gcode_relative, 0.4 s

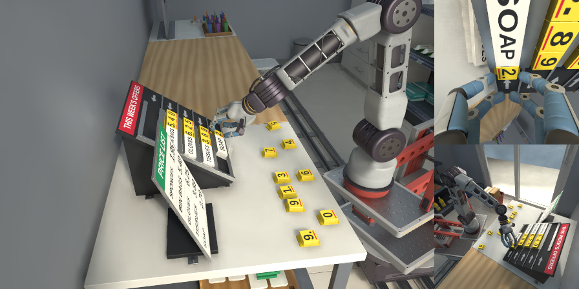R 778 -267 75, 31 -64 -70, 75 -29 59, 39, tips 18 -26 147, 18 29 147, -18 11 142, -18 -10 142. Base. Camera 1222 575 629, -38 -75 -55, -88 47 -4

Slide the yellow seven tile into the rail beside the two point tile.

G91 G1 X-56.5 Y51.0 Z3.0 A10.5 B12.9 C-1.4 S67.1
M100 (thumb) 0.0 -13.1 0.1
M100 (index) 0.0 10.5 -0.2
M100 (middle) 0.0 24.4 3.8
M100 (ring) 0.0 -24.9 3.8
